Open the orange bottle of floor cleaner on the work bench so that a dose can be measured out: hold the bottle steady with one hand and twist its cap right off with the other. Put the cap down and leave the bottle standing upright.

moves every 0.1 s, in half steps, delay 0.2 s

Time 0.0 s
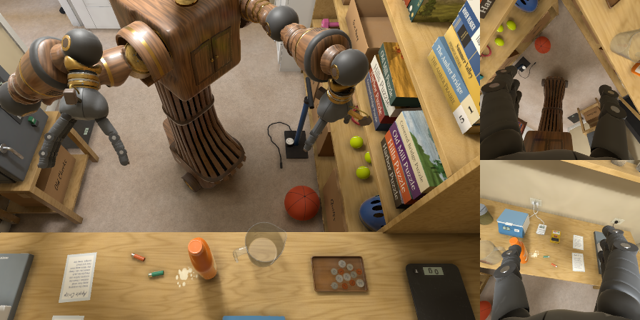C561 R419638327502550413404476484126t500425645i523574647m500574647r477574647e348658388 L559677371500600500429500430126t500576645i523426647m500426647r477426647e531648447

hold
R500494500e500496500 L500494500
R500484500e500484500 L500484500e500484500
R499468503e500470500 L500468500e500472500
R499456503e494448511 L501456502e500458500
R501446502e485416537 L501446502e497446503
R501444502e486416534 L499446503e497446503
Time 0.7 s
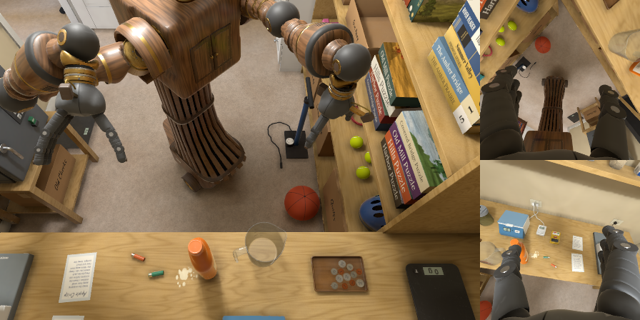C561 R419633327501550413404476485126t500425645i523574647m500574647r477574647e348654388 L559672371500600500429500430126t500576645i523426647m500426647r477426647e531644447

R500450504e495442513 L498450501e498452501
R501456502e499460498 L499456498e500456500
R501458497e499458498 L500456496e500456500
R501458497e500462496 L501456497e500456500
R500456500e503466492 L500456500e500458500
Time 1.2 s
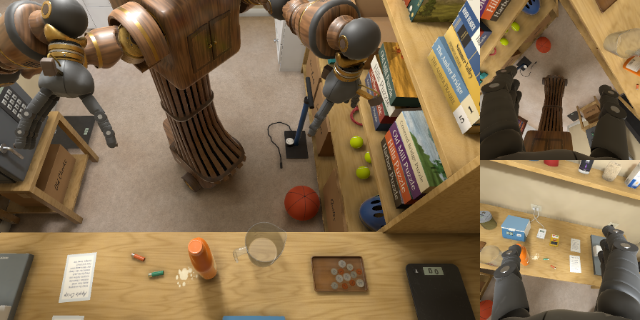C561 R419619328501550413404476485126t500425645i523574647m500574647r477574647e346635393 L559658371500600499429500430126t500576645i523426647m500426647r477426647e530630447

R499462503e510490472 L501462502e501464497
R499476503e516512462 L501476502e503478497
Re510512478
hold
hold
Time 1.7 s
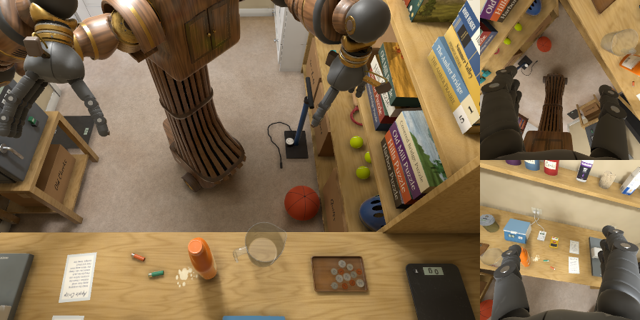C561 R419610328502550413404476484126t500425645i523574647m500574647r477574647e348630388 L559649371500600500429500430126t500576645i523426647m500426647r477426647e531620447

hold
hold
Li500499500r500499500
Li500494497r500494497
Li500484492r500484492
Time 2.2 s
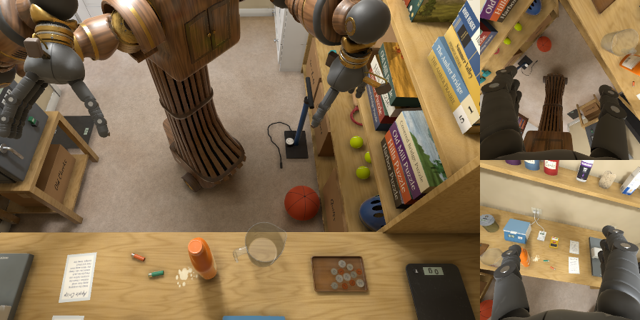C561 R419610328502550413404476485126t500425645i523574647m500574647r477574647e348631388 L559649371500600500429500430126t500576645i523426647m500426647r477426647e531621447

Li500480488r500480488
Li500482489r500482489
Li500487491r500487491
Li500491493r500491493
hold
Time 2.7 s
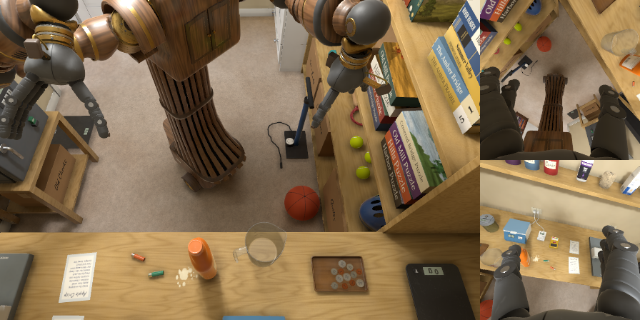C561 R419610327502550413404476485126t500425645i523574647m500574647r477574647e348631388 L559649371500600500429500430126t500576645i523404635m500426647r477404635e531621447

hold
R506508499503502497500t500506500i500494500m500494500r500494500 L502498499498504501500t500494500m500506500
R514520498506502493500t500512500i500488500m500488500r500488500 L504496498498510501500t500488500m500512500
R527536497510504487500i500489500m500489500r500489500 L506496498496516500500t500489500m500512500
R539554494514508483500t500509499i500490499m500490499r500490499 L508494494494524501500t500490499m500511499
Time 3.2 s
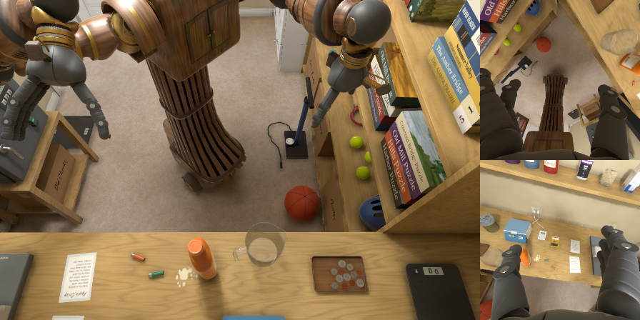C561 R420612327501551414404478485124t500428646i523570647m500570647r477570647e348630388 L559649371500600499427499431125t500572645i523398629m500430647r477398629e531621447

R546572491519510479500t500507499i500496499m500496499r500496499 L509494492492530501500t500492500m500511500
R553582490522510475500t500506500i500496500m500496500r500496500 L512492493492534501500t500494500m500511500
R554584490523510473500t500499500 L511492491491536499500t500494500m500512500e509504505
R551584491524510474500t500505502i500493501m500493501r500493501 L509490492490536498500t500493499m500512500e510508498
R549584492524508474500t500502500i500498500m500498500r500498500 L509492492490536498500t500492499m500505500e509508501
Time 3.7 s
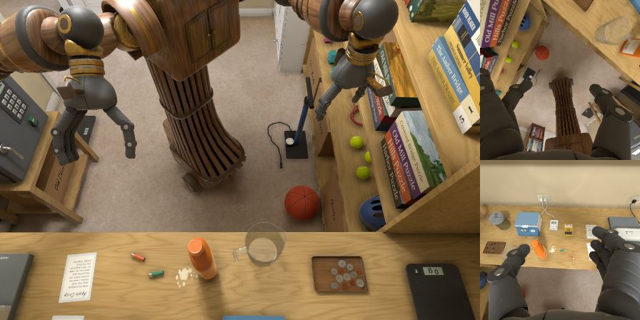C561 R432630325506564423400499491099t500441645i523558647m500558647r477558647e350625388 L562648369499600493412495453092t500559646i523398629m500449647r477398629e532620448

R547584493526508474500i500499500m500499500r500499500 L508492492490536498500t500492499m500505500
R548584495526508474500t500511500i500495500m500495500r500495500 L508492492492536497500t500491500
R545582494526508476500t500500499i500499500m500499500r500499500 L510492493491534495500t500491500
R543582494526508476500t500507500i500496500m500496500r500496500 L508490494491534495500t500497500i500501501m500510499r500501501
R544582496526506474500t500497499i500503500m500503500r500503500 L508494494491536495500t500501500i500499500m500501500r500499500
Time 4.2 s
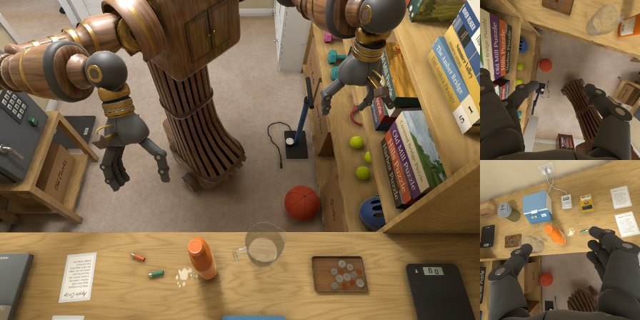C561 R446655323517578439403523503088t500446646i523552647m500552647r477552647e354626383 L564646366498599485401496486072t500548645i523398629m500458647r477398629e534621448

R544582496526506474500 L508490494491536493500t500498500
R540582496526506474500 L506494493492534492500t500497500
R536580498524506474500 L506492493492534492500m500498500
R538582501524504474500t500499500e505544487 L506494493492536492500
R535582500524504474500 L505492496492536491500m500499500
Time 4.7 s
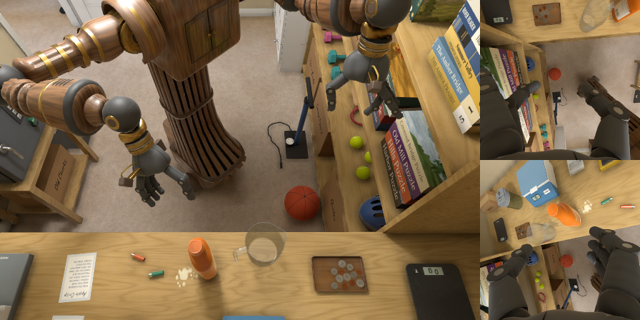C561 R457678323533585458412544518092t500444645i523554647m500554647r477554647e358634377 L566644364497598478402502520067t500544645i523398630m500460647r477398630e536624448

R533580505523506473500e503542497 L506492498493534490500t500499500
R532580508523506473500e505528496 L507496497494534492500
R525580509523506473500e502520499 L505494496493534490500
R521576508521506473500 L503494497493534490500
R516568511519506474500e495538504 L503492497493534490500
